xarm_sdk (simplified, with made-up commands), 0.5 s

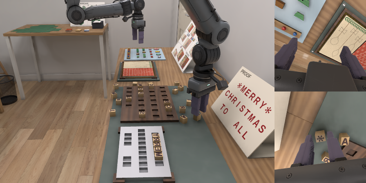R 339 -501 52, 0 0 -100, -96 -27 0, 30. L 395 242 148, 0 0 -100, 0 -100 0, 94. Base. Camera -122 -1081 465, 32 84 -43, 93 -36 -1
right.set_servo_cartesian([338.6, -500.8, 51.7, 180.0, 0.1, -74.2])
right.set_gripper_position(272)
left.set_servo_cartesian([395.2, 241.9, 147.7, -180.0, 0.0, 0.0])
left.set_gripper_position(850)
base.move(0.0, 0.0, 0.0)

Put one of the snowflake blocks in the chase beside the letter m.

right.set_servo_cartesian([338.8, -500.8, 37.6, 180.0, 0.1, -74.1])
left.set_servo_cartesian([395.3, 241.9, 147.9, -180.0, 0.0, 0.0])
base.move(0.0, -0.2, 0.0)
